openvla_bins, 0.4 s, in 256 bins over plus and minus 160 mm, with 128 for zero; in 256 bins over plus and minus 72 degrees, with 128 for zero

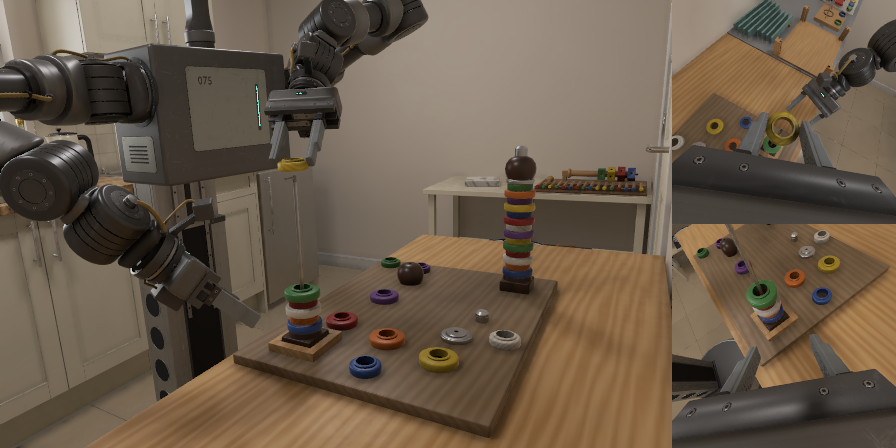R -136 118 689, 64 57 51, 52 16 -84, 70. L -63 -99 722, -13 84 -52, -97 -1 24, 44. Camera 379, -5 -97 -22

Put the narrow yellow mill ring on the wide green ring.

128 128 128 128 128 128 161 129 140 131 128 128 128 79
